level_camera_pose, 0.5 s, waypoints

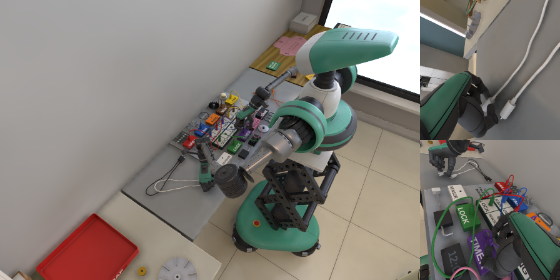R 189 1068 1023, 5 93 -36, -99 0 -15, 8, tips 17 31 106, 18 64 108, 7 43 74, -10 41 64, -22 39 59. L 5 1116 697, 34 94 -7, 18 1 98, 3, tips 18 -34 106, 18 -58 107, 6 -45 63, -10 -42 56, -22 -42 51. Base. Camera 1942, 0 75 67, 100 0 0
R547767506505593464401500485008t500500500i500500500m500500500r500500500l500500500 L501779424534594493518501598003t500500500i500500500m500500500r500500500l500500500 B500500500

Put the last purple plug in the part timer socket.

R547763506503598480401500485008i500499500r500500502 L501779424534594493518501598000t501494497i501506497
